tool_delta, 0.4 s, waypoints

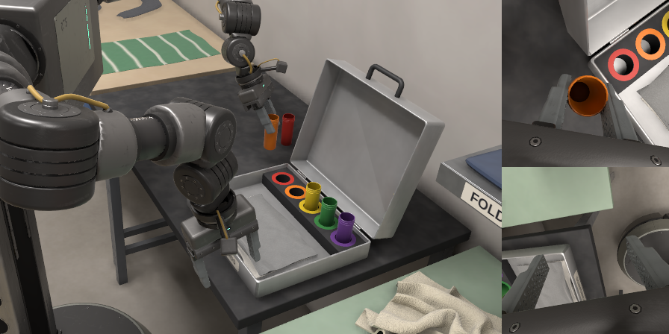R 3 670 717, 20 97 11, -85 22 -47, 85. L 96 718 1294, 47 87 -17, -33 0 -94, 32. Base. Camera 863, 3 55 84, 100 -6 0

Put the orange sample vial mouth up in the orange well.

R500500500500500500500 L583609570500501501468 B500500500
